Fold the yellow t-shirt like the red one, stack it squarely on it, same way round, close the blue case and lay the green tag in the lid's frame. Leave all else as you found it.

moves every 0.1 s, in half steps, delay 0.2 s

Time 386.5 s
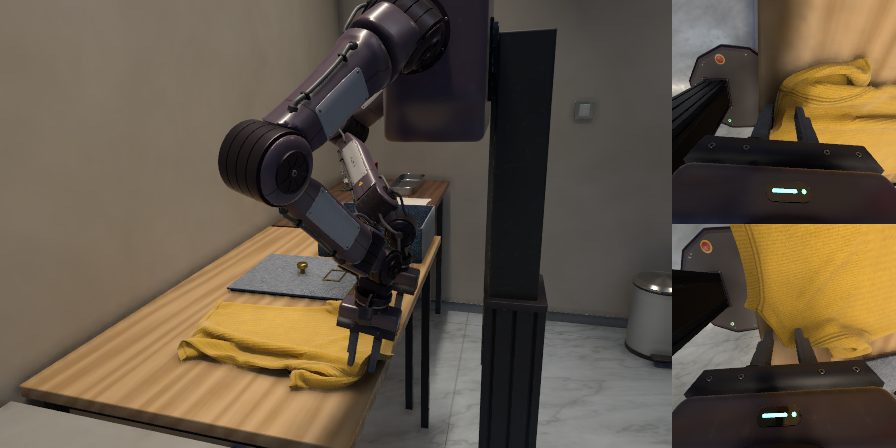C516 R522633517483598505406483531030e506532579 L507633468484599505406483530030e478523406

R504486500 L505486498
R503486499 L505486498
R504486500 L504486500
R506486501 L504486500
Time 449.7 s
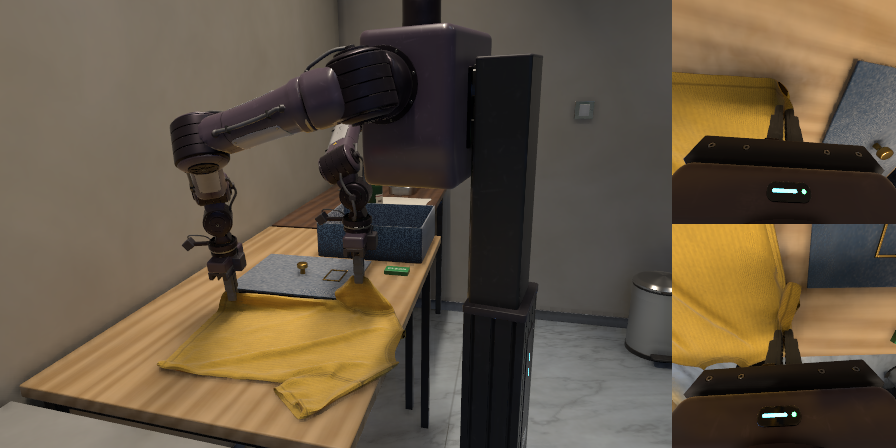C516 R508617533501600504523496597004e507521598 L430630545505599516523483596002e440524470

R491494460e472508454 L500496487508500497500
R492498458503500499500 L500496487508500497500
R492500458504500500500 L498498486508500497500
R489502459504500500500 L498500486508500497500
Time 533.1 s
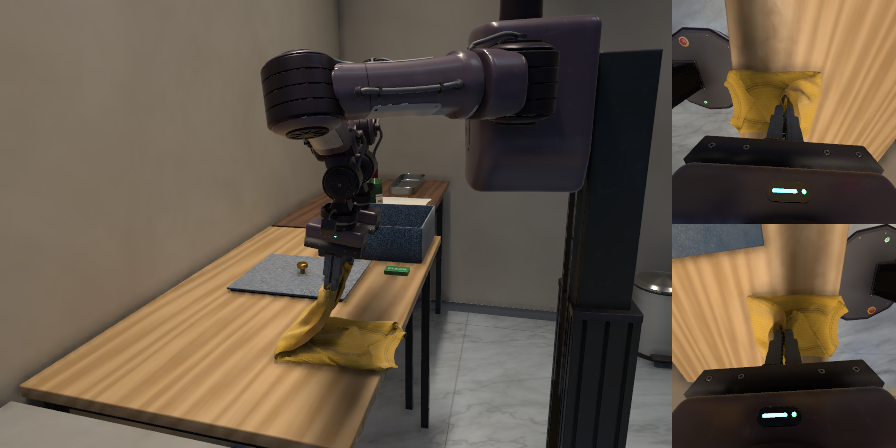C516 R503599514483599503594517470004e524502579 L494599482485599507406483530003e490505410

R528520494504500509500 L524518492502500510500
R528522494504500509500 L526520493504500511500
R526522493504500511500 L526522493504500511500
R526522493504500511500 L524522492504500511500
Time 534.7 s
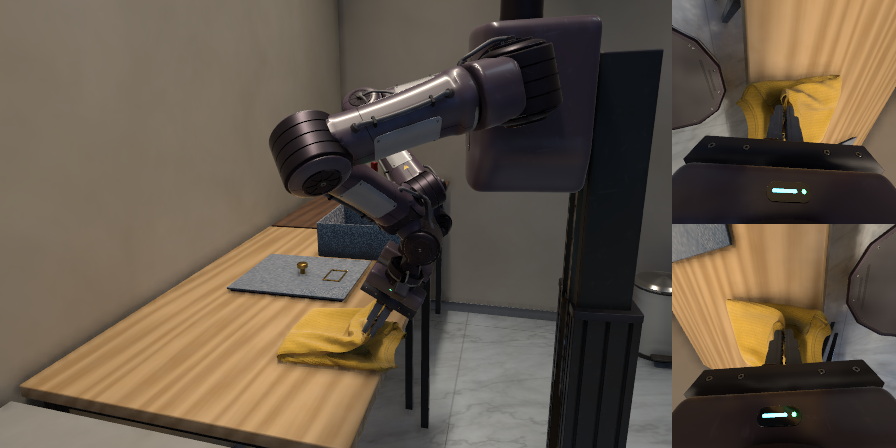C516 R520621509453587514583549474004e516521548 L511621476453587517417450527003e491524418

R512518499503500508500 L511518501503500508500
R513516497503500508500 L509516500501500507500
R510516498503500508500e503512463 L507514499501500507500
R508514497503500508500e499502457 L505514498504500506500
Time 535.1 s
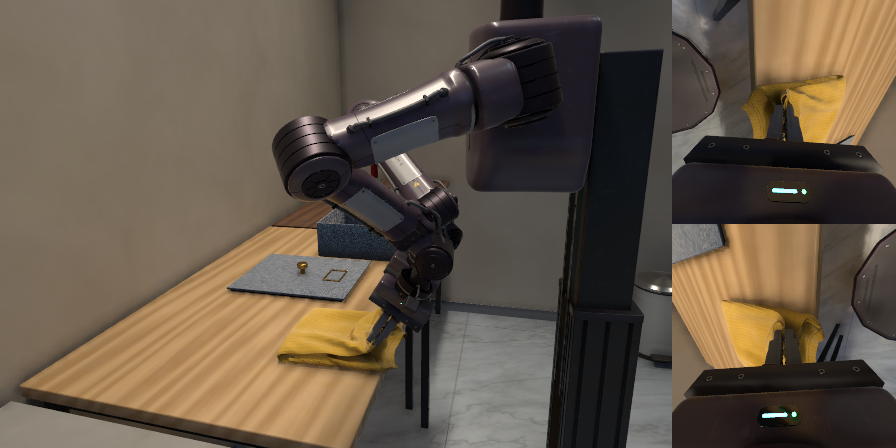C516 R523626508448584515580554474004e518527542 L513626476448584518420445526003e491526423

R507512499502500505500e500496460 L504512500504500506500
R507510499502500505500e500498464 L502510501502500505500
R504504500e501500480
Re500498496
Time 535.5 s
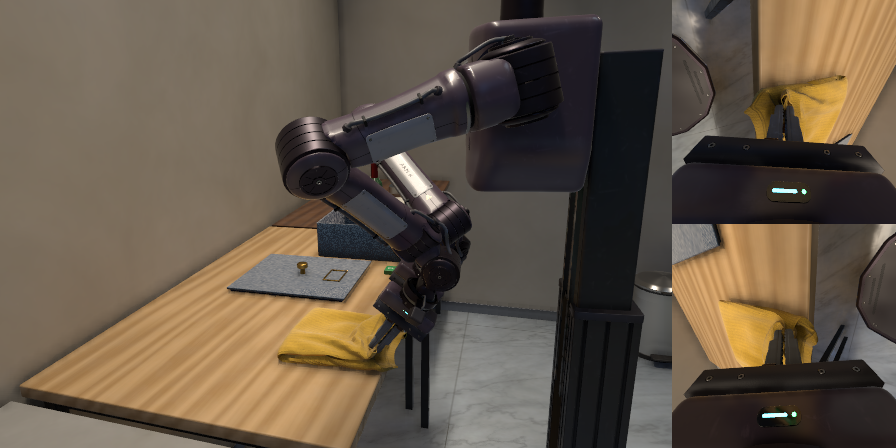C516 R524629508444581516577559475004e518527533 L513629476445581520423441525003e491526429

hold
hold
hold
hold
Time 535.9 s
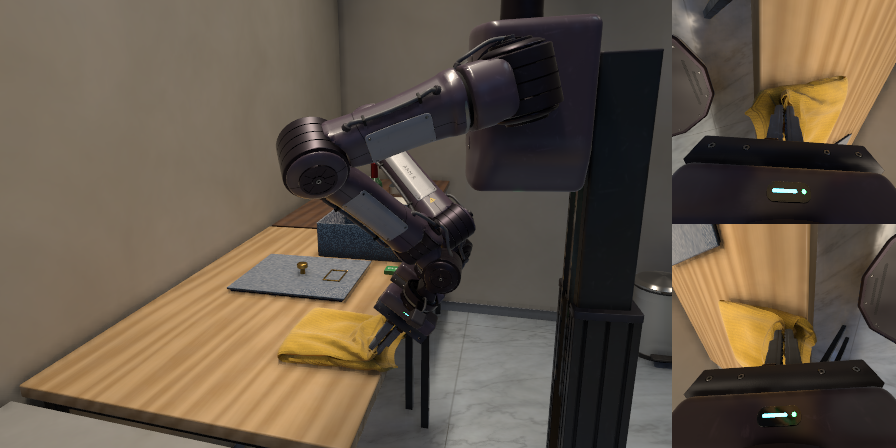C516 R524629508444581517577559475004e518527532 L513629476445581520423441525003e491526429

L504500502
hold
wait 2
R502498501500500500515 L502496501499500502515
R502494501 L502494501
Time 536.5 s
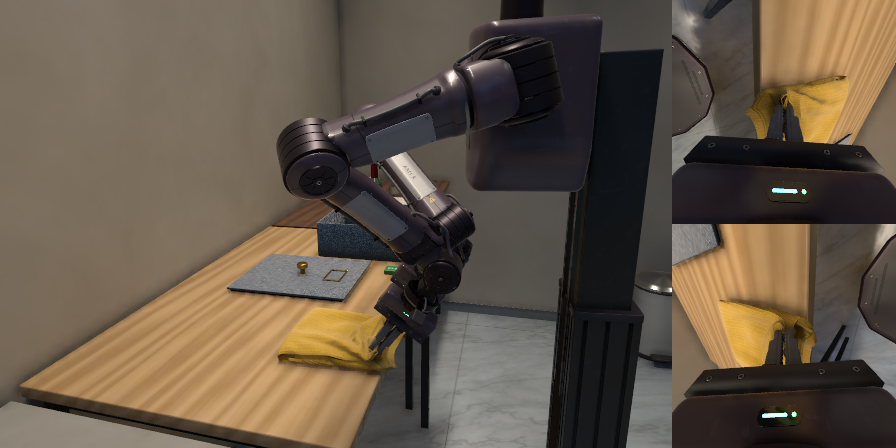C516 R524629508444581517577559475004e518527532 L513629476445581520423441525003e491526429

R502492501e498490495 L502492501500500500500
R504494502e497488492
L504496502
hold
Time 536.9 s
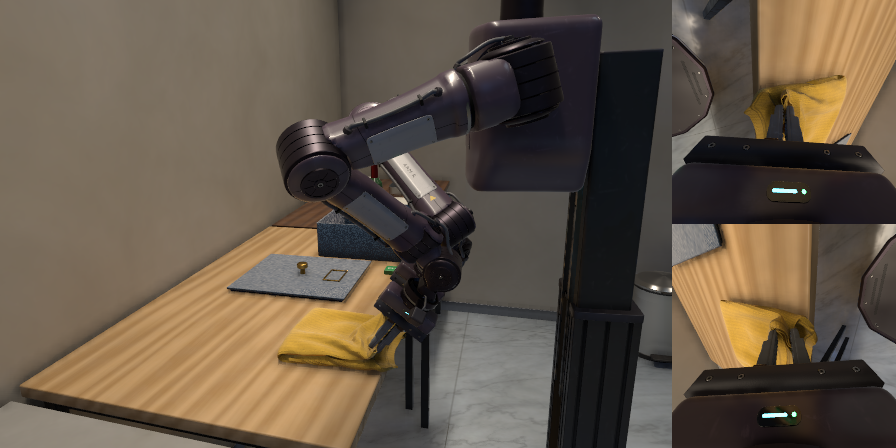C516 R524628508444581517577559475019e518526531 L513628476444581519423441525014e491527428

hold
L502498501
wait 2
B499500500
B490500500
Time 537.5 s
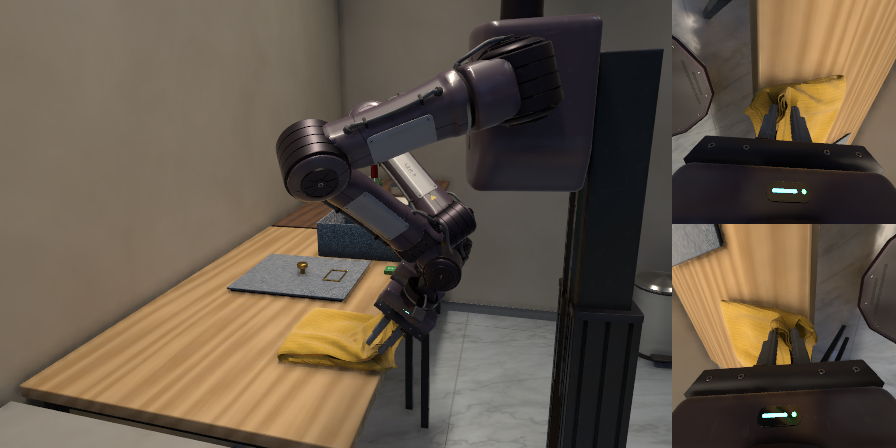C516 R524628508444581517577559475019e518526531 L513628476444581519423441525018e491527428

B477500500
B469500500
R513494497 B471500501
B483500500
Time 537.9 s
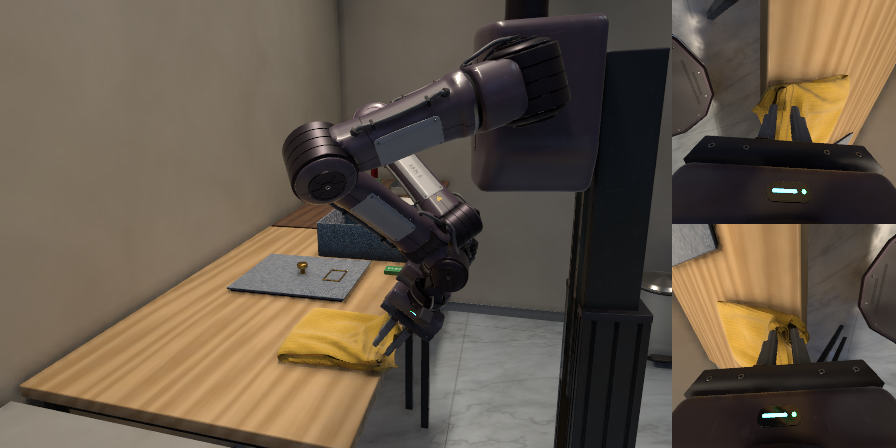C516 R531628506444581517577559475019e526526528 L521628474445581519423441525018e499527425

B490505496
B485513489
B474523482
B467528478
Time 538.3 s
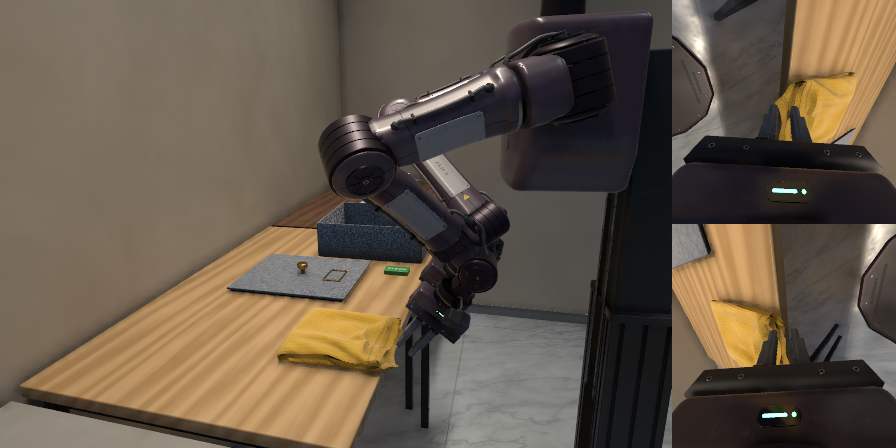C516 R538628504444581517577558474019e533525526 L527628472445581520423441526018e505526423

B466528479
B473521484
B486511492
hold
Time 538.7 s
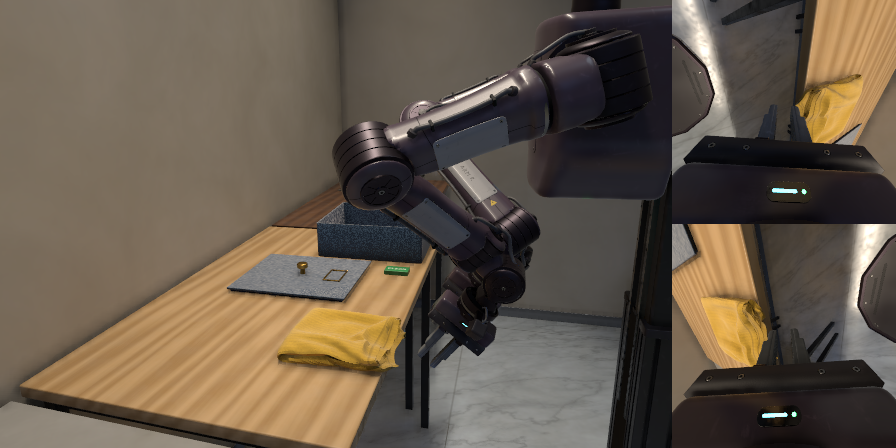C516 R552627491445580521575559470019e547526515 L540627459446580524425441530018e512527414

hold
hold
hold
hold
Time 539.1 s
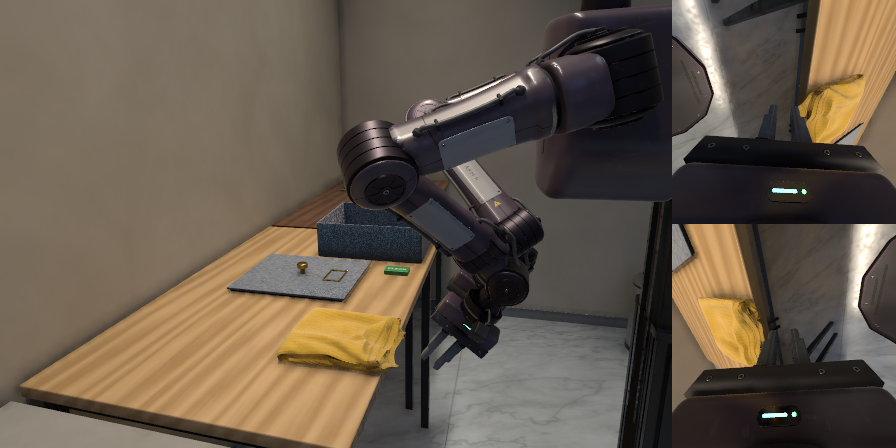C516 R550628493446581521575558469019e547525516 L537628462446581523425442531018e512527414

hold
hold
hold
hold
